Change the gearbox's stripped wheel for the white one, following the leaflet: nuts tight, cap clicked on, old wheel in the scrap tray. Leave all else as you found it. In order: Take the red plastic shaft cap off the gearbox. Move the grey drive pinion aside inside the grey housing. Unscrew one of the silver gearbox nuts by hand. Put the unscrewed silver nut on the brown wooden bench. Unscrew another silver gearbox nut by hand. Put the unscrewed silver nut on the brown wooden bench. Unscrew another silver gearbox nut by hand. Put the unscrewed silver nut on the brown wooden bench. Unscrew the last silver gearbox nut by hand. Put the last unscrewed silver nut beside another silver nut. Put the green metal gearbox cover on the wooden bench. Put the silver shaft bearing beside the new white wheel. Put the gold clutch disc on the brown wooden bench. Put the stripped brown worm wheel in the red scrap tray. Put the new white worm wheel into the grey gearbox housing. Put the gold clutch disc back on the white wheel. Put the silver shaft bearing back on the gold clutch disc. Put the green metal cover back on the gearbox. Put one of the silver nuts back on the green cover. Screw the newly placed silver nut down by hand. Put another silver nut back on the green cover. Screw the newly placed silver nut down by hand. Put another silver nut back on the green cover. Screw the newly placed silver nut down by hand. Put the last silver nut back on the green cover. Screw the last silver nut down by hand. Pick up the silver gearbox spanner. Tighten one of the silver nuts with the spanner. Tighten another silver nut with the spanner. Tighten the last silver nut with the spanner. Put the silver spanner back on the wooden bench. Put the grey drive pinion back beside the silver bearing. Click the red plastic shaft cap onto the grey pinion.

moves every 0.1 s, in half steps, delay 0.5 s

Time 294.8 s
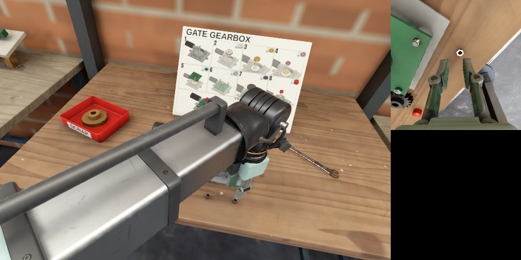C543 R536621319500600500560500420024e517562303

R500514500500502500500
R500528500
R500538500
R500538500500502500500
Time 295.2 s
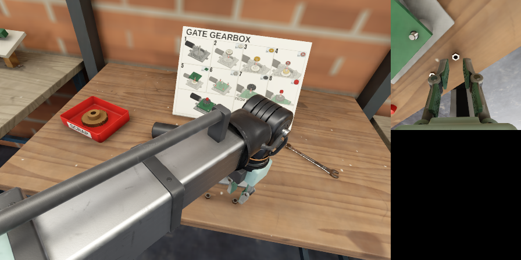C543 R536621319500600500566500425024e517563302

R500530500
R500520500
R500512500
R500506500500500500476
hold
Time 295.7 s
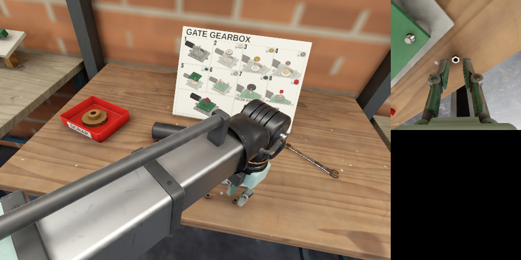C543 R536626319500600500566500424024e517567302

hold
hold
R500498500
R500488500
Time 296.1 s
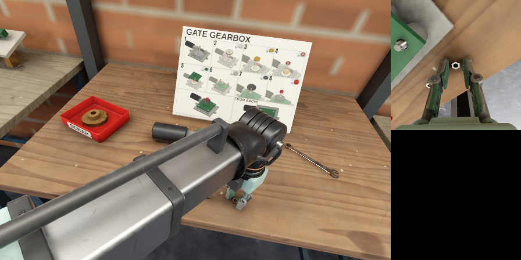C543 R536629319500600500565500424022e517569302

R500478500500494500500
R500470500500462500500
R501468502500424500500
R501462504500390500500
R501454509500370500500
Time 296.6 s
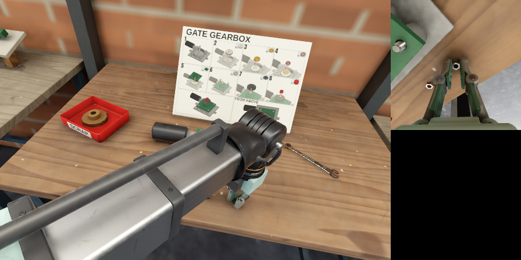C543 R536629319500600500565500424012e517569302

R501448519500358500500
R502448528500352500500
R505452538500348500500
R505458545500344500500
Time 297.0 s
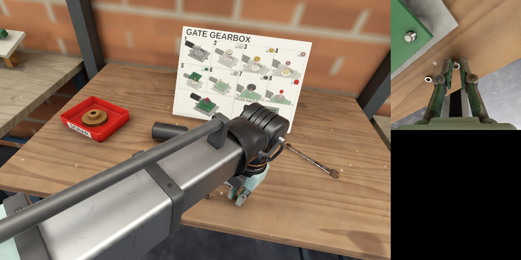C543 R536624319500600500581500442012e518565303

R507468551500344500500
R507478556500344500500
R507490556500348500500
R507500551500352500500
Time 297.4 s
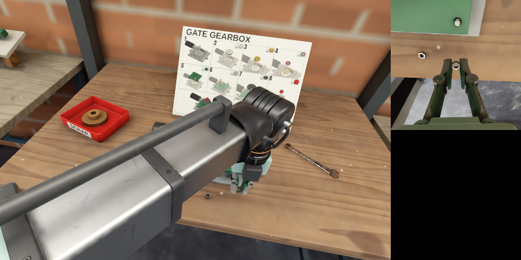C543 R536616322500600500599500515012e518558306

R505508538500360500500
R503512525500374500500
R500512514500412500500
R500506507500450500500
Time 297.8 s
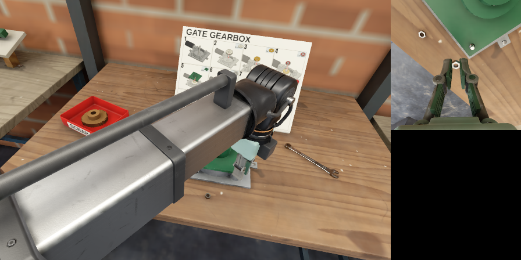C543 R537611330500600500553500585012e520554314

hold
hold
hold
hold
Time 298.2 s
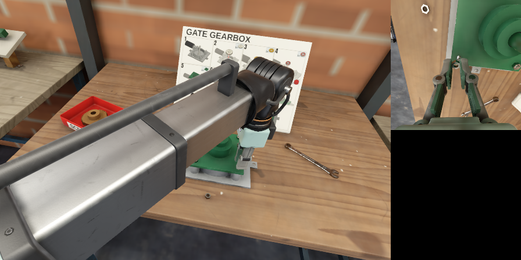C543 R538612336500600500481500598012e521556319

R500508500
R500516500
R498520501
R498518501500508500500
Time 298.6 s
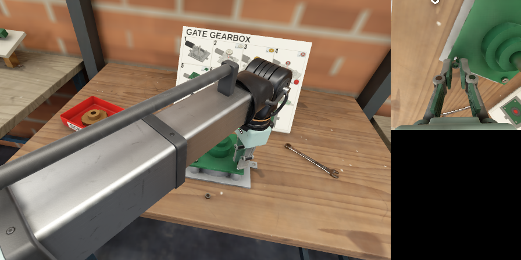C543 R538613337500600500467500594012e521556319

R500512500500550500500
R500506500500598500500
R500504500500636500500
R500504500500654500500
R500504500500660500500
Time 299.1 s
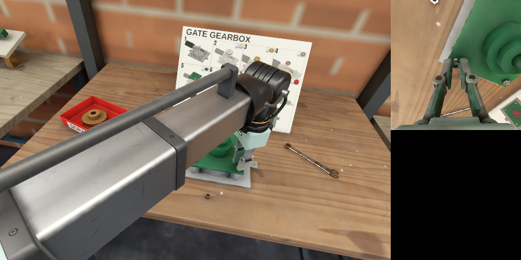C543 R538615337500600500467500594012e521558319

R500504500500662500500
R500504500500662500500
R500504500500662500500
R500504500500664500500
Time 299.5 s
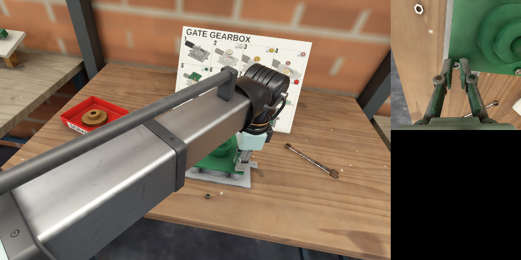C543 R538616337500600500517500599012e521558319

R500504500500664500500
R500504500500664500500
R500504500500662500500
R500504500500662500500
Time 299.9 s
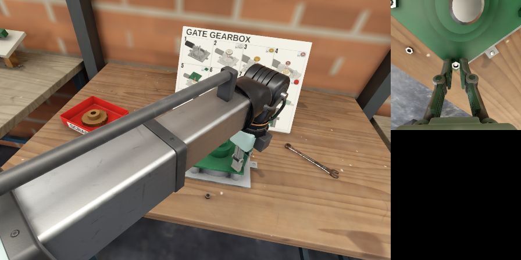C543 R538616337500600500592500539012e521558319

R500504500500664500500
R500504500500664500500
R500504500500664500500
R500504500500664500500
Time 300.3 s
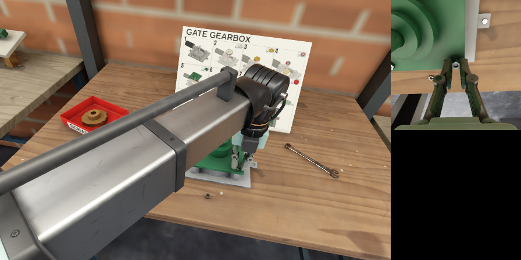C543 R538616337500600500593500463012e521558319

R500502500500664500500
R500502500500664500500
R499502498500662500500
R499502498500662500500
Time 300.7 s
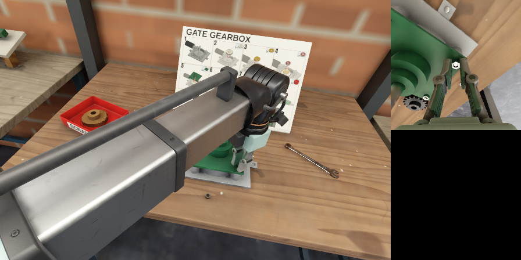C543 R538616337500600500529500404012e521558319

R499502498500664500500
R499502498500664500500
R499502498500654500500
R499502498500612500500
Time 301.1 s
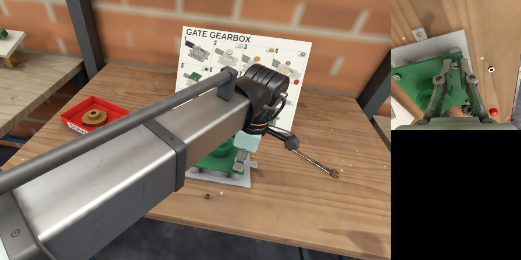C543 R538616337500600500435500424012e521558319

R499502498500566500500
hold
hold
hold
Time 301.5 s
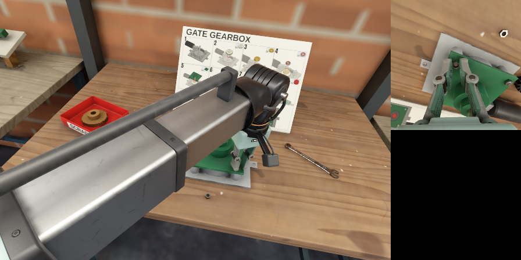C543 R538616337500600500400500492012e521558319

hold
hold
R499502498500500500510
R499502498500500500509
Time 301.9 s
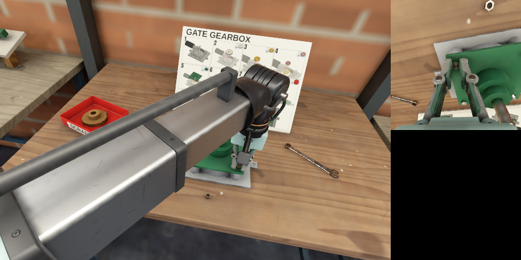C543 R538616337500600500405500530012e521558319

hold
hold
R501500502500472500500
R501500502500426500500
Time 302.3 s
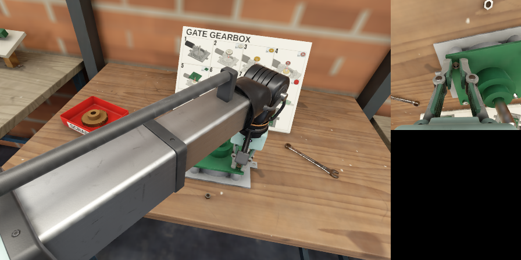C543 R538616337500600500405500531012e521558319

R500500500500384500500
R500500500500358500500
R500500500500348500500
R500500500500344500500
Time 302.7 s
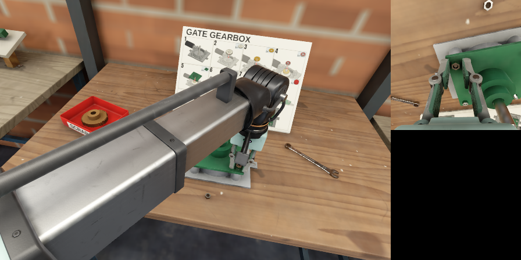C543 R538616337500600500403500524022e521559319

R500500500500342500500
R500500500500342500500
R500500500500342500500
R500500500500342500500
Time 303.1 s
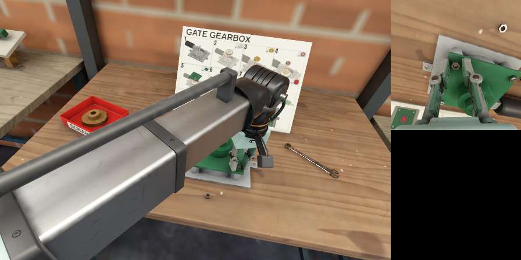C543 R538616337500600500408500461022e521559319

R500500500500342500500
R500500500500342500500
R500500500500342500500
R500500500500342500500
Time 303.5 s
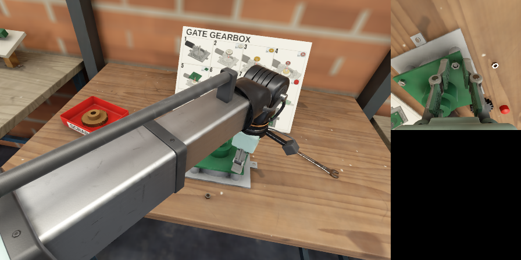C543 R538616337500600500481500402022e521559319

R500500500500342500500
R500500500500342500500
R500500500500342500500
R500500500500342500500
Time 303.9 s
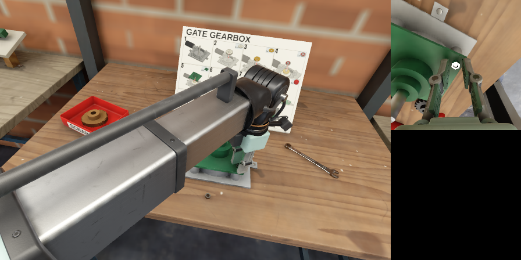C543 R538616337500600500554500416022e521559319

R500500500500342500500
R500500500500340500500
R500500500500340500500
R500500500502342499500
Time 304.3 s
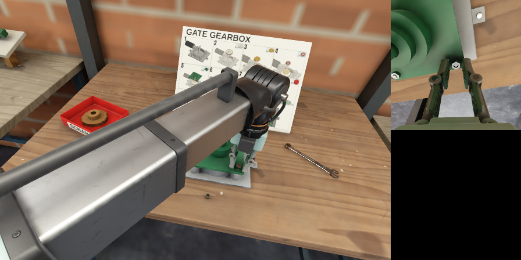C543 R538616337500600500600500499022e521559319

R500500500502342499500
R500500500500342500500
R500500500500368500479
R500500500500414500500
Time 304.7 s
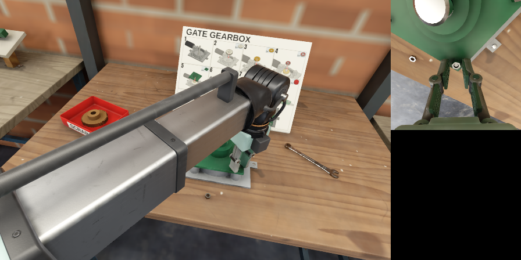C543 R538616337500600500565500576022e521559319

hold
hold
hold
hold
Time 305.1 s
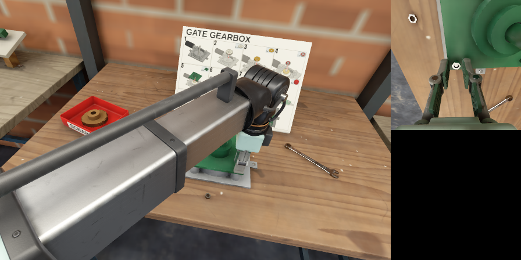C543 R538616337500600500490500599022e521559319

R500500500500526500500
R500500500500572500500
R500500500500616500500
R500500500500642500500
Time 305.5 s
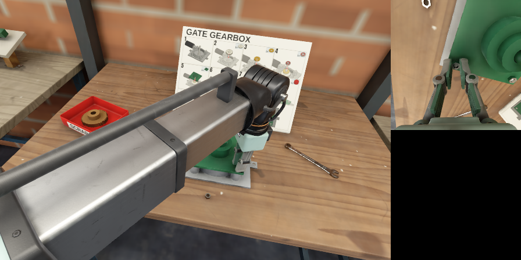C543 R538616337500600500479500598013e521559319

R500500500500654500500
R500500500500656500500
R500500500500658500500
R500500500498658501500
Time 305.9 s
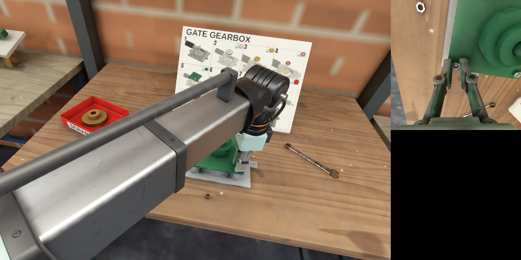C543 R538616337500600500508500600012e521559319

R499500498498658501500
R499500498500658500500
R499500498500658500500
R499500498500658500500
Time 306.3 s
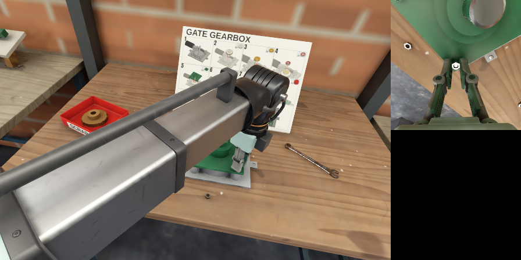C543 R538616337500600500580500559012e521559319

R499500498500658500500
R499500498500658500500
R499500498500658500500
R499500498501658502500
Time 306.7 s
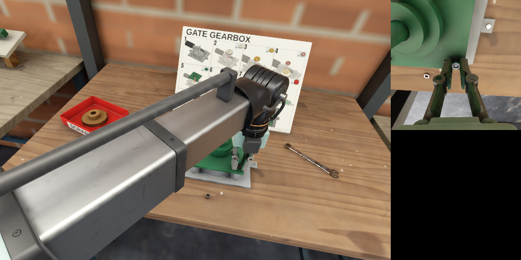C543 R538616337500600500597500477012e521559319

R499500498501658502500
R499500498501658502500
R499500498500658500500
R499500498500658500500
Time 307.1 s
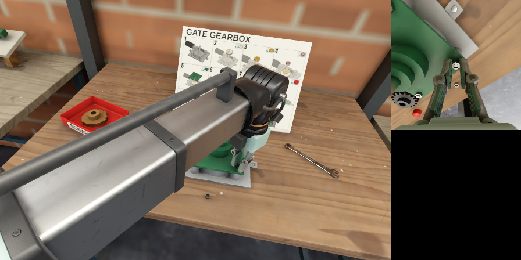C543 R538616337501600500535500406012e521559319

R499500498500658500500
R500500500500658500500
R500500500500658500500
R500500500500658500500
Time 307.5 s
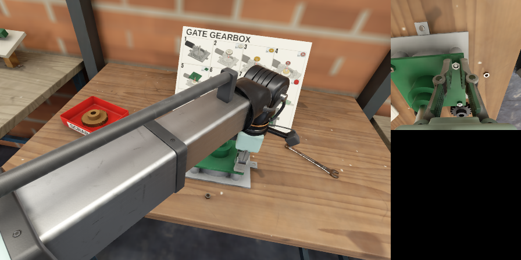C543 R538616337500600500450500413012e521559319

R500500500500632500500
R500500500500586500500
R500500500500542500510
R500500500500516500509
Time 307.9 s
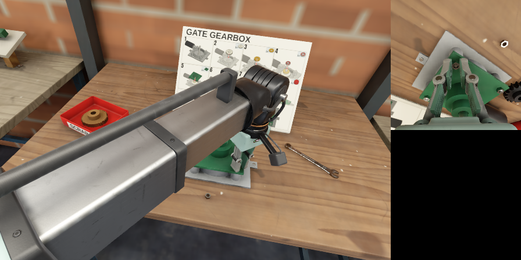C543 R538616337500600500404500471012e521559319

hold
hold
R500500500500474500500
R500500500500428500500
